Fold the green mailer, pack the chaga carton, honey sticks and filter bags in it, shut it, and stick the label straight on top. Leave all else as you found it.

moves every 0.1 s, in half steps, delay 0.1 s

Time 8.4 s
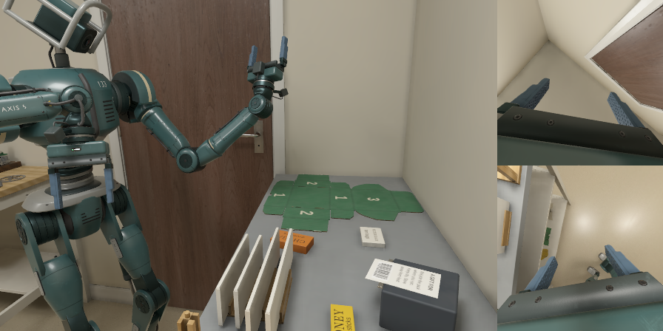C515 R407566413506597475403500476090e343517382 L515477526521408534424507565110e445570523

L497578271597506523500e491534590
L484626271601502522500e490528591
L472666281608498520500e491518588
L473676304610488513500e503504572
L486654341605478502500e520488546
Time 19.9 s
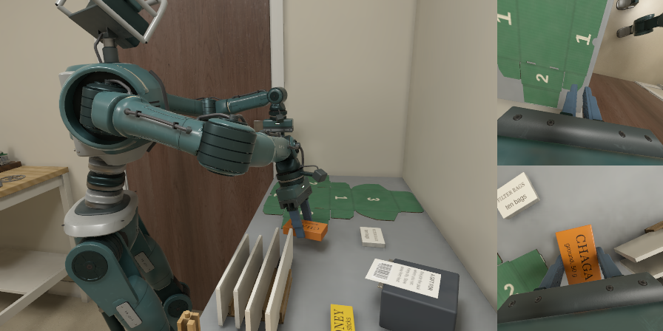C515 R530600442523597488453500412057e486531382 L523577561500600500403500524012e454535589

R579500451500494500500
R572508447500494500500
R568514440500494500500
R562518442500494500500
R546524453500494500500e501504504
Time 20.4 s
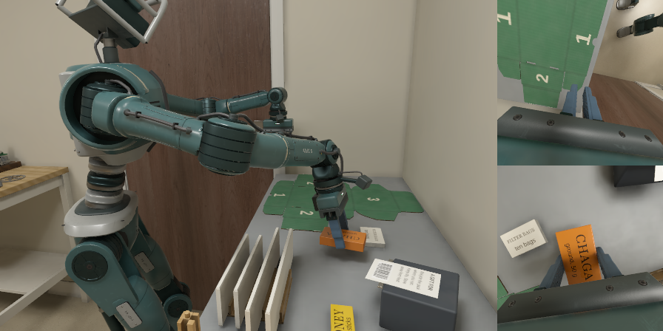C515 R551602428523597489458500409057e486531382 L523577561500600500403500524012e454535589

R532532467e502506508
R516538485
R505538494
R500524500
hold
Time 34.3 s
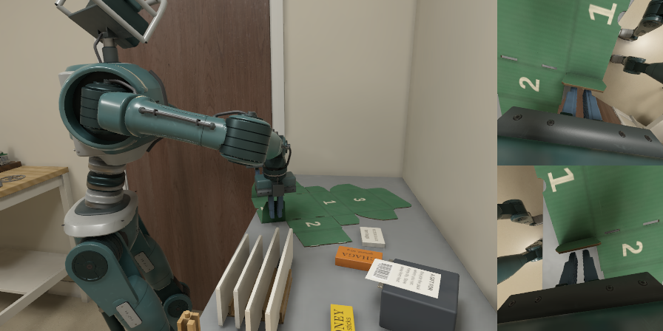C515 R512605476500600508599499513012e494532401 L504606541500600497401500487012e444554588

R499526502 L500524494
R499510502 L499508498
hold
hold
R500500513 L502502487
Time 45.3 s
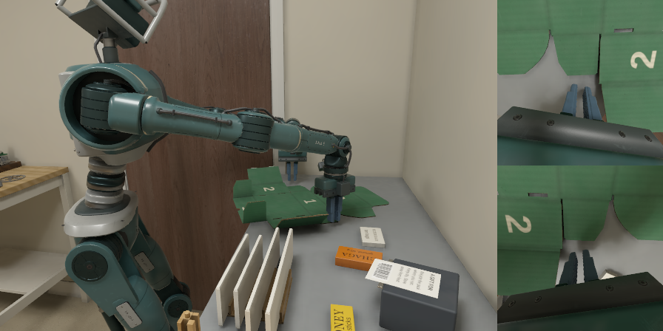C515 R554608472499600497590503543012e497533428 L536609568498600502400497508012e463544574

R499518502 L501518496
R500506506 L500508494
R498508515 L504506484500500500500
R495506525 L505506475
R494504523 L503504476
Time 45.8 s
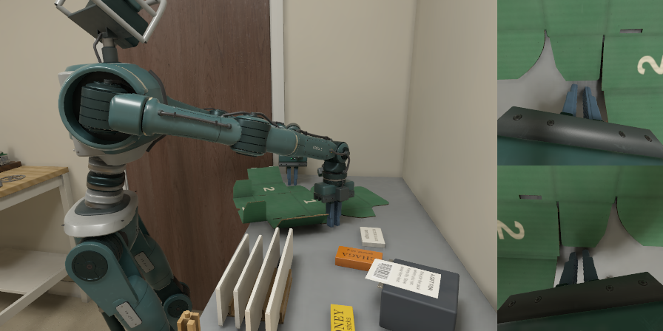C515 R554611473499600496590502543011e496536433 L537612567498600504400498507012e464545571

R496502516 L502500487
R497498511503500495500 L501496489499502496500
R497494511503500489500 L501492489501502489500
R497490511507500481500 L501490489501500481500
R497486511509502474500e512478442 L501488489500498473500
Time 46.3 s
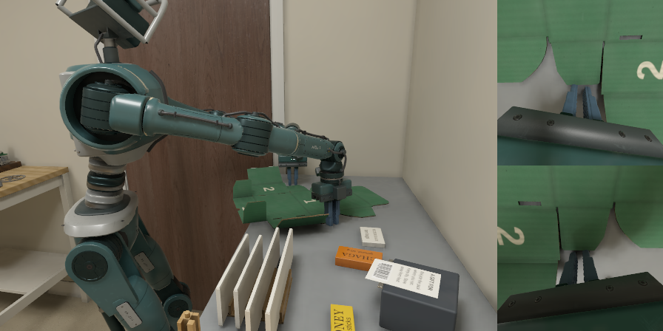C515 R554611474505600495591498542012e496535431 L537611566502600506400502507012e462546573

R498486513512508471500 L500488487499492469500
R494488514515514473500 L502488485497486470500
R492488515516520483500 L501488483491480478500
R493490517516524491500 L501488481487476485500
R494492516514518498500 L502492485489482493500
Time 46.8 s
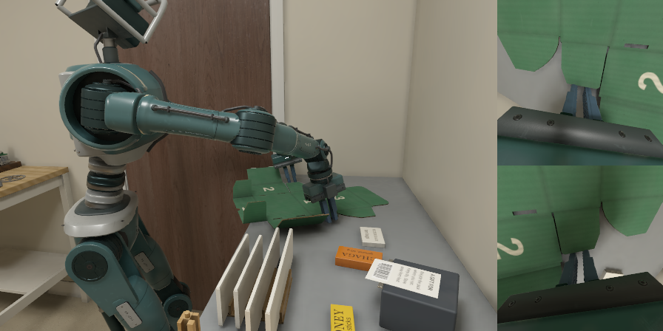C515 R553608475525597502593476529012e497531417 L537608565524597507403524494012e452550583

R496496514508506500500
L503500489496500499500
hold
L502498487
R494492516506502505500 L504490484492498502500
R494482521507508510500 L504480478489494505500
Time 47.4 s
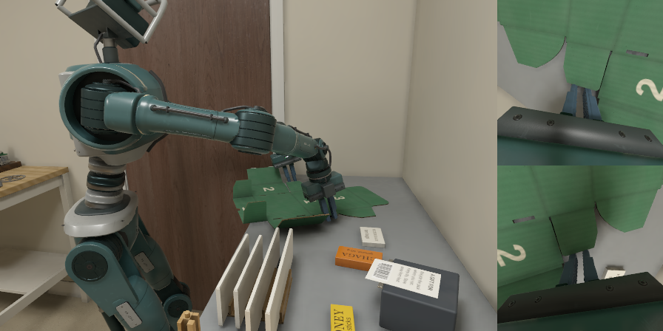C515 R553607475526597503594474522012e497531415 L536608564525597506404526487012e451551584

R492474528508506514500 L505474474488494510500
R492472529506500519500 L505474469488498516500
R492476536505498524500 L506476465487502520500
R491480540503498524500 L507480460488502522500
R492484542505500524500 L508484458490502522500
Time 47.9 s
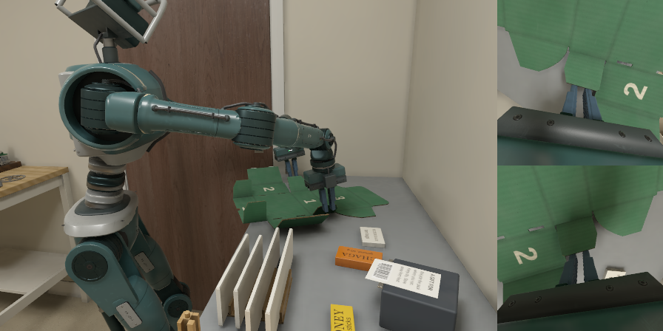C515 R552601480513599505597486518012e498530421 L537602560514599499403514481012e456548580

R490490545509500522500 L507490454493502519500
R489500547514498512500 L509498453497500511500
R490506549520500503500 L510506455502500506500
R490512549522500498500 L510510455
R491516547522500498500 L509512453498500499500
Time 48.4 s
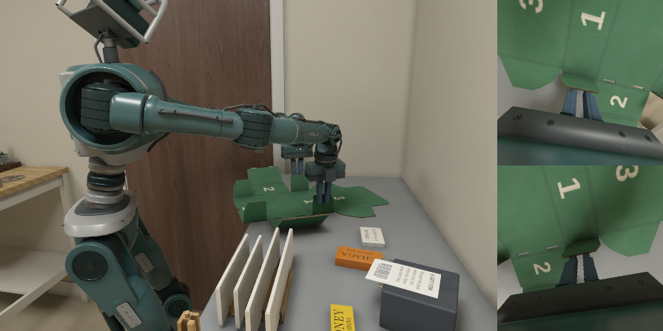C515 R549600492499599515598498518012e497532432 L539600548500600495402500482012e465544568

R494522543525500499500e495518497 L508520456495500497500
R494530537525500501500 L508530462493500498500
R495532526523500499500 L506534471
R496530516519500501500 L503534480496500499500
R498524509513500500500 L501528489496500499500
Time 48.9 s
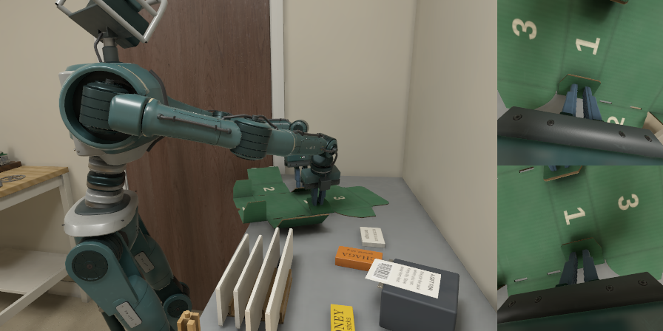C515 R548606502500594535598494517012e495538431 L541606538501600492402500482012e467547561

R499520504508500500500 L501522496
L502514499
hold
hold
R499508498 L501504502
R502488487492500500500 L498482513502500501500
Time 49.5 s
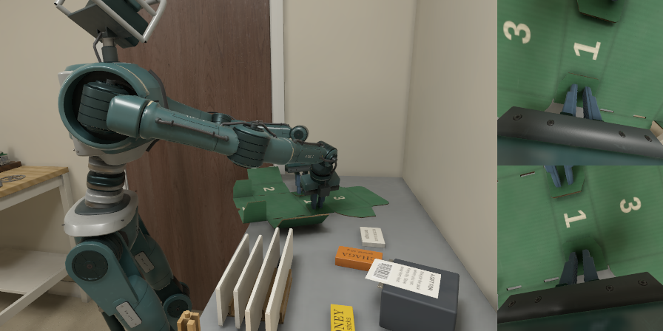C515 R547608503500591542598492517012e494541430 L541610536502599490402500482012e467548559

R506464471482500501500 L495454531504500501500
R511440447473500500500 L492432557506500500500e490472551
R512430430473500500500 L484428572506500500500e487468560
R512436436484500503500 L463428559511500501500
R509444460498500509500 L443426532513502502500
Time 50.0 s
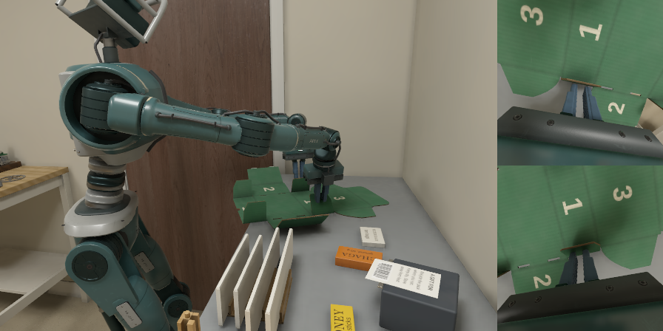C515 R549598493500596527598495518012e497533425 L539598547502600493402500482012e465544569

R502462501509498510500 L430450488510508499500
R501478531512498507500 L424480450504514493500
R498492534509500503500 L424500427499520490500
R500498515 L425504422499520490500
L425506418499520490500
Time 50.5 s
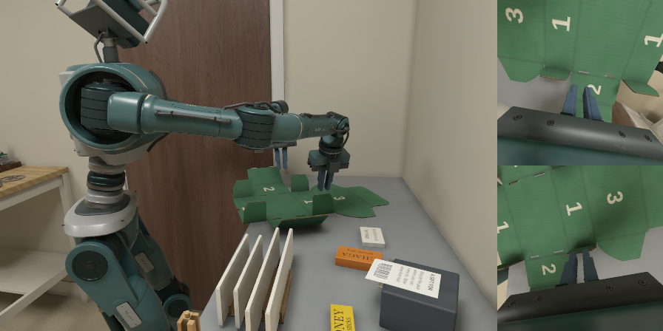C515 R550589493494595531598500518012e498530425 L522587542506600500401506491012e456545582

L424508420499520490500
L422514427499520490500
L417522433499520490500
L416532442499518490500
L412538449500518492500
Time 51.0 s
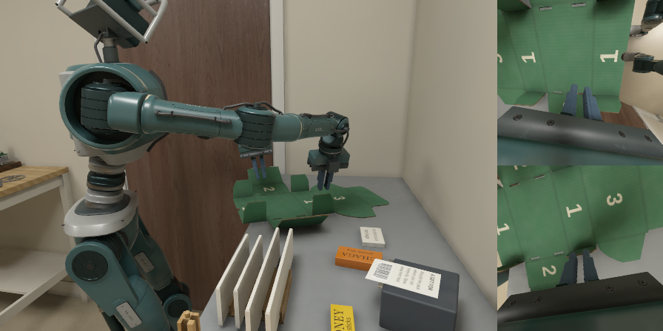C515 R550589493494595532598500518012e498530426 L502590523516599498402517509012e449552584

L412542455498518492500
L415546459499518490500
L433560472496512478500
L452570485491506463500
L472558496488502453500
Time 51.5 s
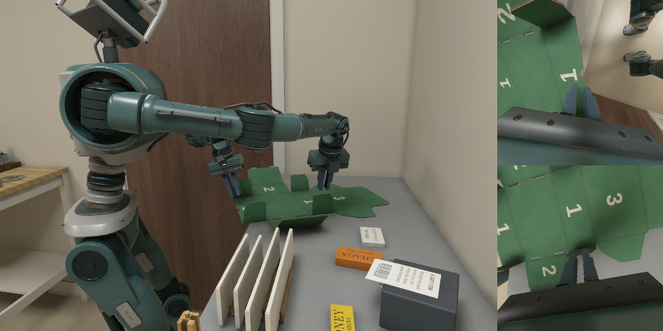C515 R550589493494595532598500518012e498530426 L480602512528596493407529523012e439561586

L487534500486502448500
L496516501485500444500
L499504502486500446500e427504522
L498500501491502463500
hold
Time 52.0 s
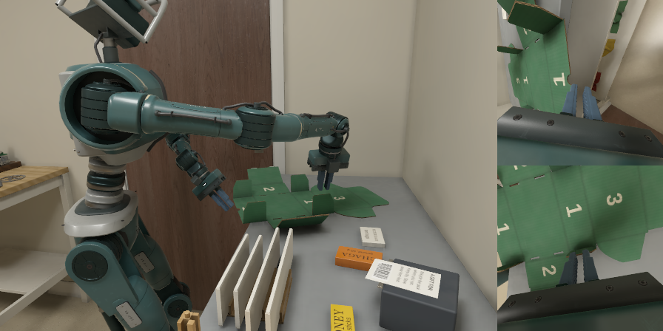C515 R550589493494595532598500518012e498530426 L476611511567572482430569517012e417566593

L502498499501500496500
hold
L500500500
R500500500500500500540 L500500500500500500532
R500500500500500500540
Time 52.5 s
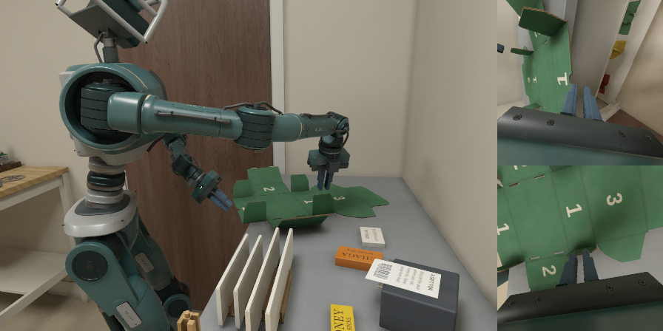C515 R550589493494595532598500518012e498530426 L476611511572567481435574517012e415566594

R500500500500500500540
R500500500500500500540
R500500500500500500540
R500500500500500500540
hold
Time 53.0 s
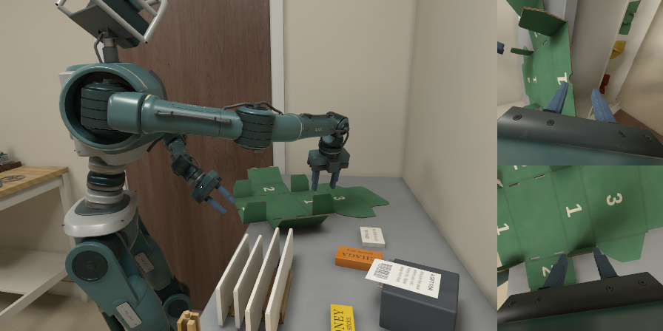C515 R550589493494595532598500518053e498530426 L476611511572567481435574517044e415566594

hold
hold
hold
L504500501499500498500
L522502496495500483500
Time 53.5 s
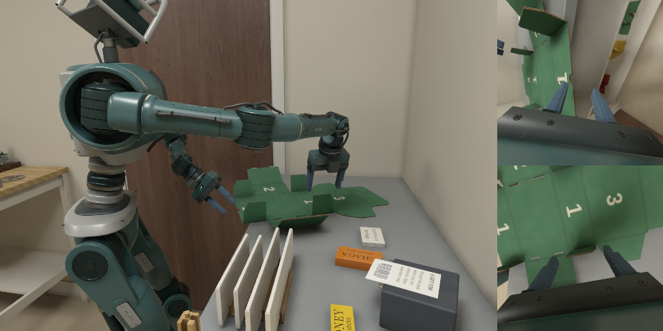C515 R550589493494595532598500518084e498530426 L476611511572567481435574517044e415566594

L541506490490498461500
L548506486488500452500
L548504486487500450500
L546502486487500450500e489530470
L538500489488500452500e497530470
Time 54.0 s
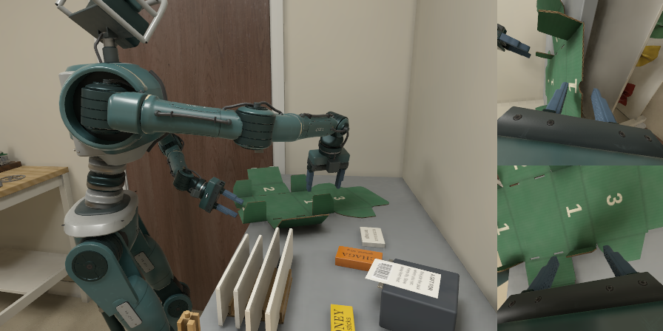C515 R550589493494595532598500518084e498530426 L484612509587544478457590511044e411571590

L535498492488500453500e505528467
L531498493489500455500
L519496492493502471500
hold
L502498499499500498500
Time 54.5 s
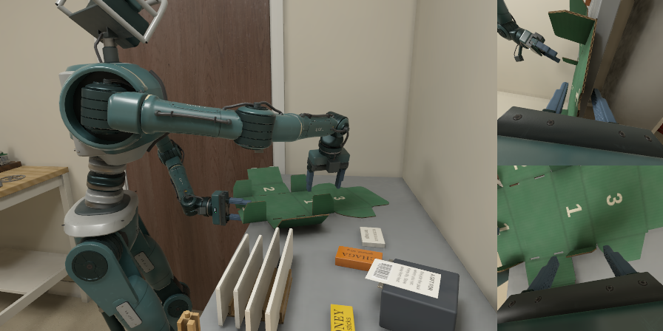C515 R550589493494595532598500518084e498530426 L494612507597502475498600500044e412578582

hold
hold
L500498500500500500460
L500500500500500500460
L500500500500500500462
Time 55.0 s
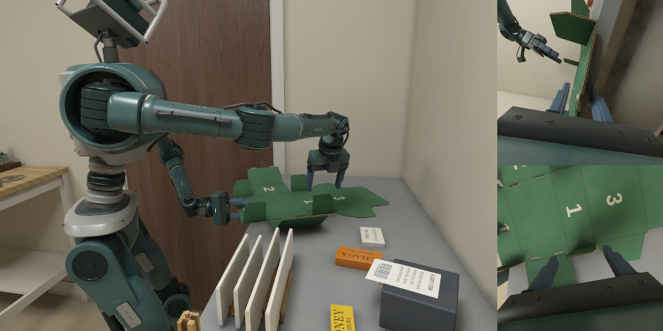C515 R550589493494595532598500518084e498530426 L494612506597500475500600500034e412578581

hold
hold
hold
hold
hold
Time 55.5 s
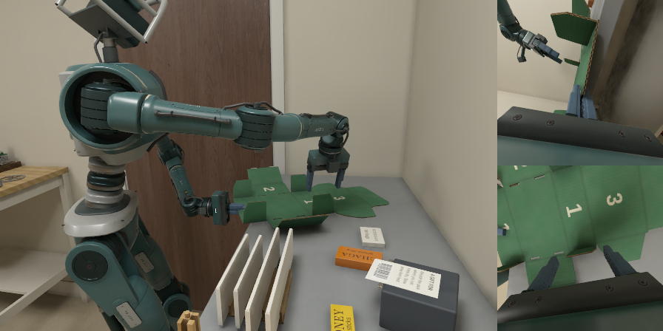C515 R550589493494595532598500518084e498530426 L494611506597500475500600500003e412578581

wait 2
R500534500 L501496502497500524500
R501566502498500501500 L503490503493498546500
R501578502e492530529 L505486503490500557500
R501568502498498499500 L505486503489500560500
R494548495498500499500 L506486500487500562500e553458530
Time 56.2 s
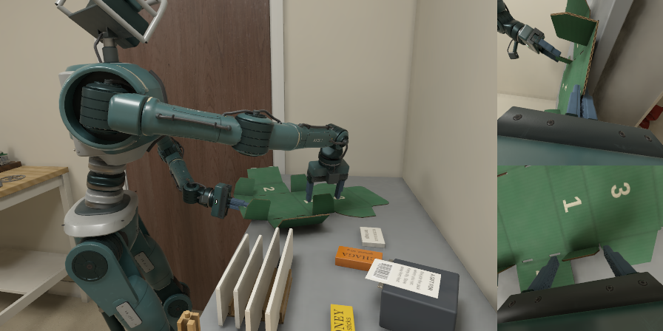C515 R550600494494595531598500518084e496535429 L495609507594523475475597495003e412574586

R482522489499504498500 L508490500488500564500
R472498483500508500500 L509492502490500564500
R468484483498506501500 L512492505490498564500
R465474487497504503500 L518492505488496564500
R464470490495504504500 L523494506488492564500
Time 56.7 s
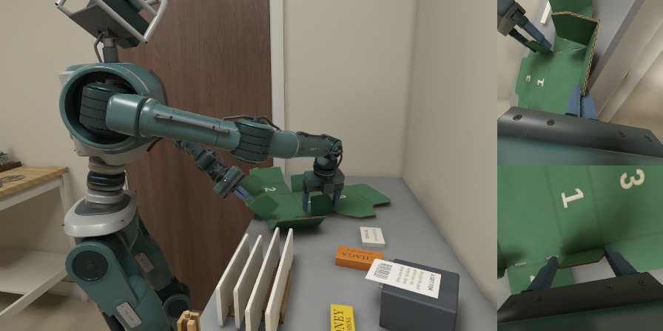C515 R547604491497595531599498514085e496536422 L496606507567567468427568489003e427562592

R460470491490502503500 L527496507488492564500
R456470492487500504500 L529498508488490564500
R451470496483500505500e507466494 L531500507487490562500
R447474497480500504500 L529500506488490552500
R444480496478500502500 L522502504493490527500
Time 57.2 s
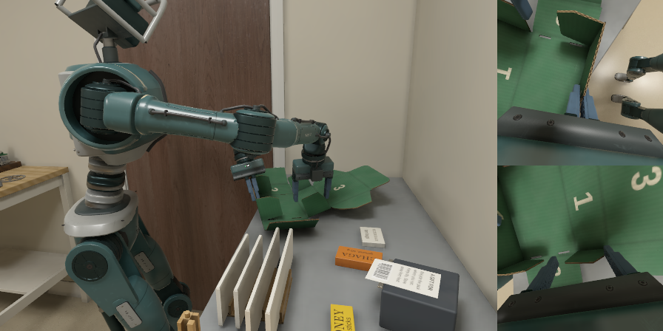C515 R539595488500597523599497511085e497529414 L499604507517590461402513486004e445551590

R442488494478500502500 L516502504
R439496493478500502500 L514502504
R439504493478500504500
R448512495485500505500
R459518496491500505500
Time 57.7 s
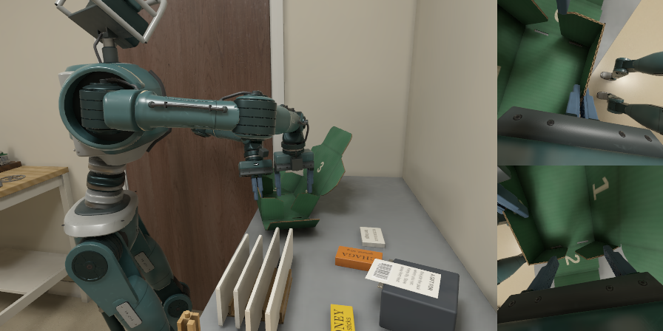C515 R525591487502600504599498511085e498523415 L500604507506591459401500485004e448550587

R474518495
R484520496497500505500
R489518499
R491522498
hold
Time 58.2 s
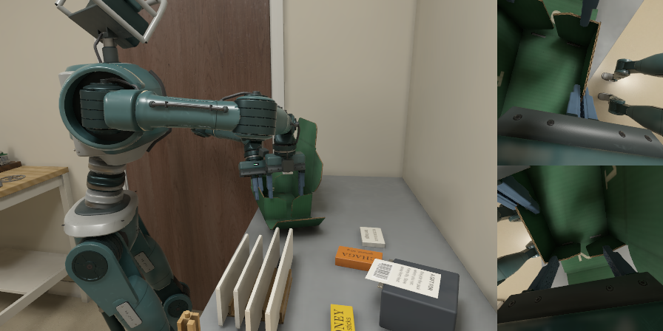C515 R520592487501600500599499511083e498524416 L501604507507591458401501484003e448550587

hold
R497522505499498502500 L509502502499500502500
R505522509499496502500 L512502498499504502500
R516522504 L525502494501506502500
R527522492501502504500 L536502489
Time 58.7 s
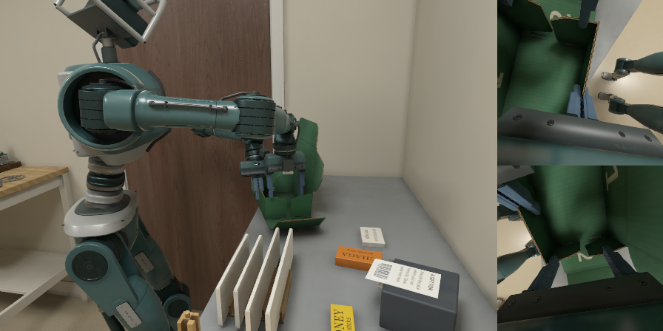C515 R521592488501600499599499513083e498524417 L502604507506591458401500486003e448550587

R531522485501504504500e500504500 L542502486500504500500
R530522483501504504500 L539504484500504500500
R519522488 L528504490
hold
hold
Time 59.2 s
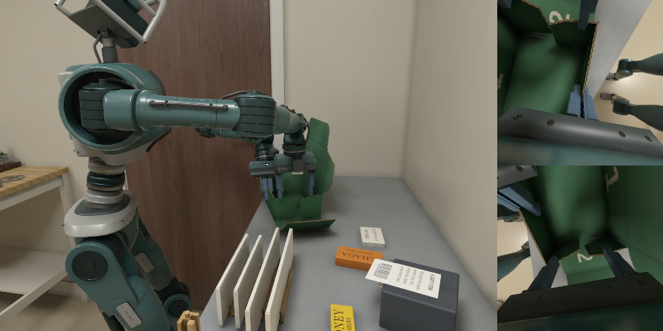C515 R528592485502600500599498511083e498523417 L509603505505591458401500489003e453550582

hold
R496524507499500504496 L507502496500500500540
R493526517 L506496500500500500540
R493526517 L505464515500500500540
R495526510501500502500 L500430542501496502533
L504428568503482503500
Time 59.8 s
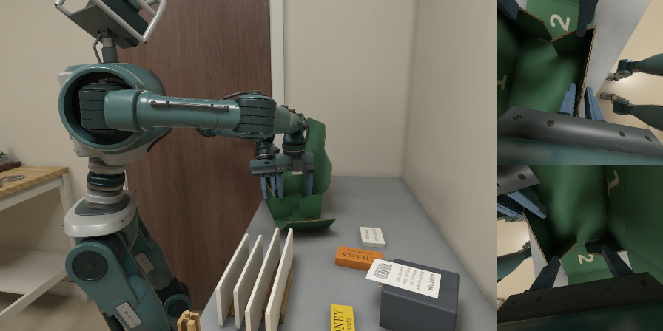C515 R527593487501600500599499511079e498524419 L509600505505591458401500490022e453549582

L509450587504464507500e469464549
L514472602505450511500e459466552
L516484610507442510500
L517490614509438510500
L517490614508438512500
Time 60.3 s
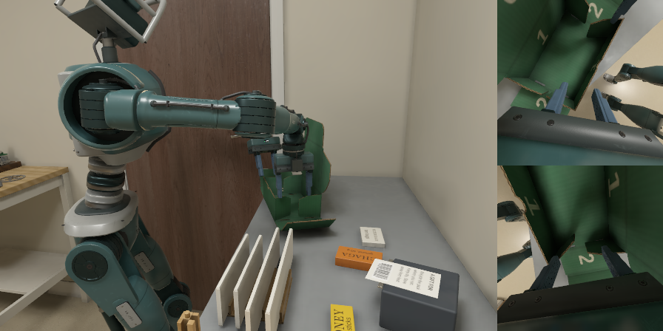C515 R527593487501600499599499511079e498524420 L511588529513593465410496457046e445540595

L515490614508438512500
L515492614509438510500
L514492617509438510500
L513494615508438512500
L513502607508436512500
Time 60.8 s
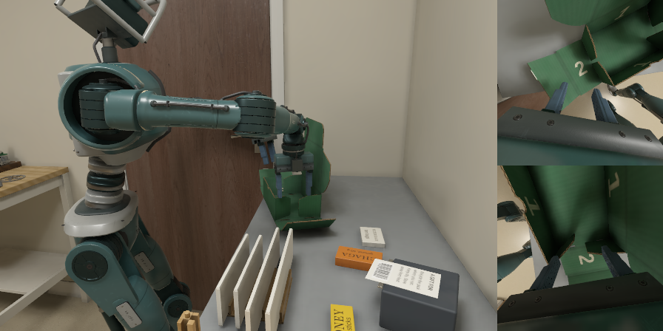C515 R527593487501600499599499511079e498524420 L515584559520596481448494415046e436535602

L515514600510434512500e497486505
L517528591510434512500
L515534579509438510500
L510526547506460507500
hold
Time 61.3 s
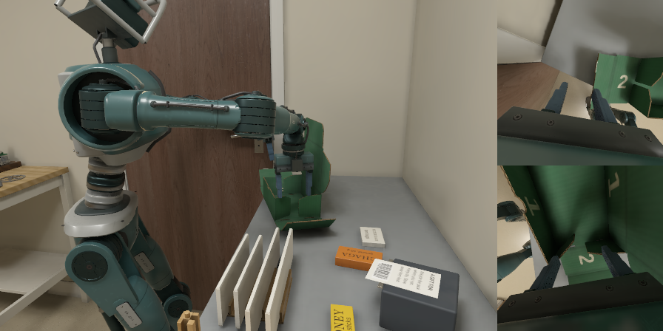C515 R527593487501600499599499511079e498524420 L518588584515599499504499400046e436533602

hold
hold
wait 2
L504504501
hold
L504504501
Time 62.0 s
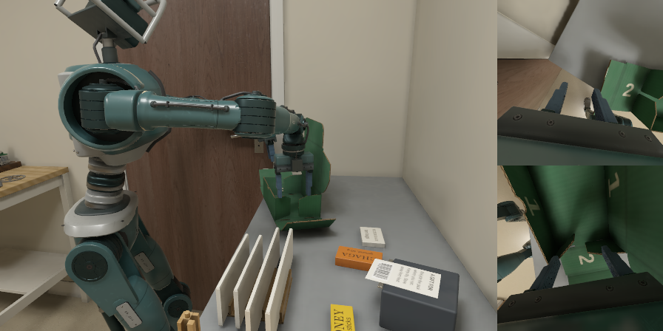C515 R527593487501600499599499511079e498524420 L518589586514599502511500401046e437534602

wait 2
L503530503
L501558504
L502572506
L504568505
L502570506
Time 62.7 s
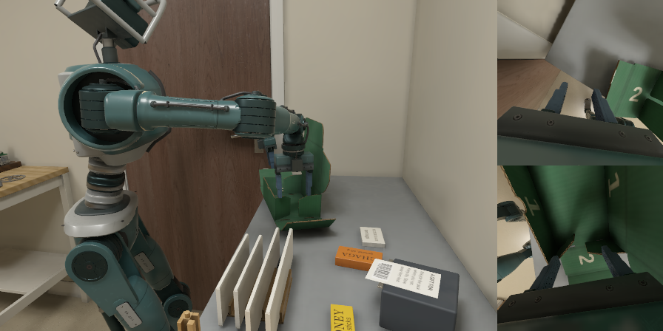C515 R527593487501600499599500511079e498524420 L518598586514599502511500401046e437537601

L501566502
L504542484
L508516462
L509498445
L509494441
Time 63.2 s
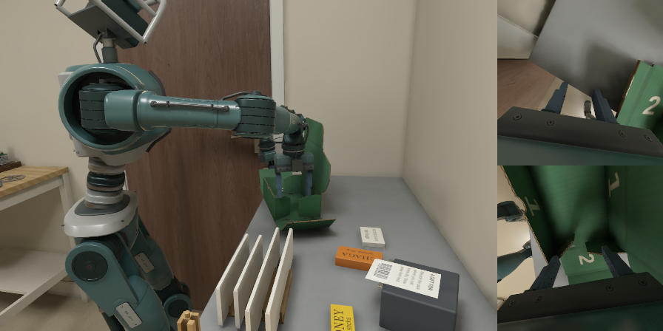C515 R527593487501600499599500511079e498524420 L519611583514599502511500401046e439542598

L509482445e518492490
L508466456
L508448464
L507438467
L509434466
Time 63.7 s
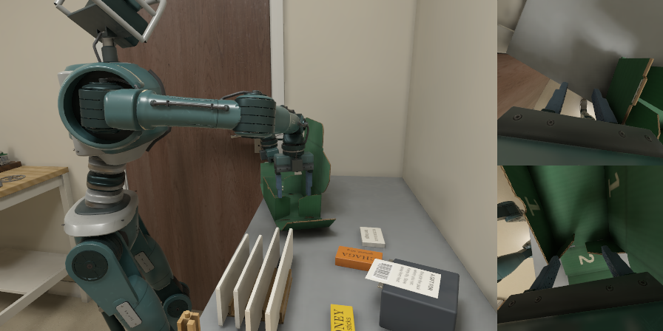C515 R527593487500600499599500511079e498524420 L520603570514599502511500401046e442540596

L509442462499500498500
L514454448500500494500
L517464432502500491500
L521476423501500489500
L523486422500500487500e529500477
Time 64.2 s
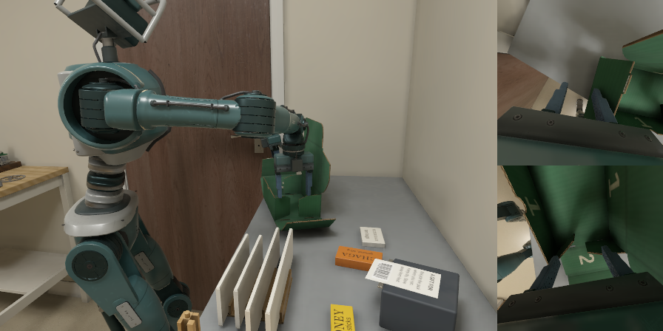C515 R527593487500600499599500511079e498524420 L522589558518598502511500401046e447537594

L524502426500500485500
L522518435502498485500
L517532453500498487500
L514542469501500489500
L514546471502500491500
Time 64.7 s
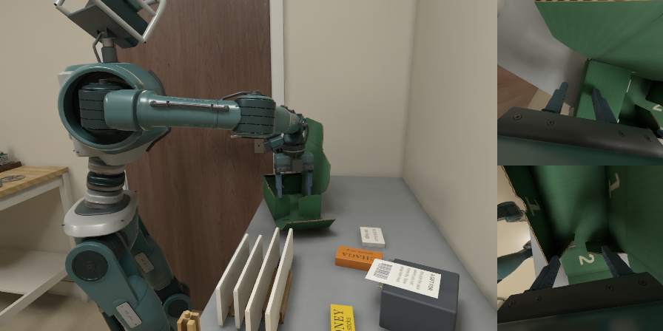C515 R527593488500600500599500511079e498524420 L526588540530595503511500401046e453539588

L513548465502500491500
L512550476502500491500
L507552496502500491500
L503556518
L499556532
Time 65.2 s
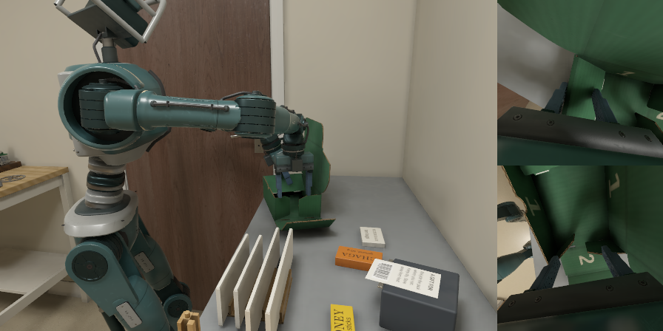C515 R527593488500600500599500511079e498524420 L529598534539592504511500401047e454545584

L498536530
L500516515
hold
hold
L504508505500500500463
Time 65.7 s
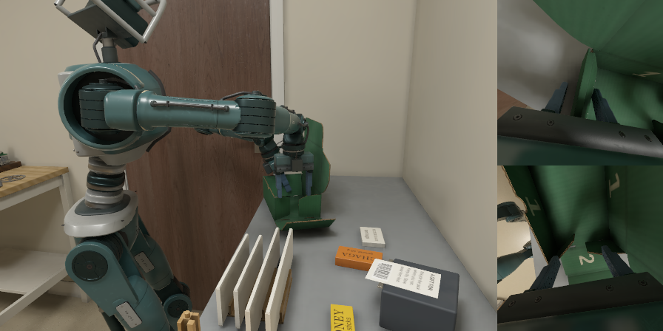C515 R527593488500600500599500511079e498524420 L528605538539592504511500401046e451548586

L504512505
L504514505
L503514503
L501516510
L502518514
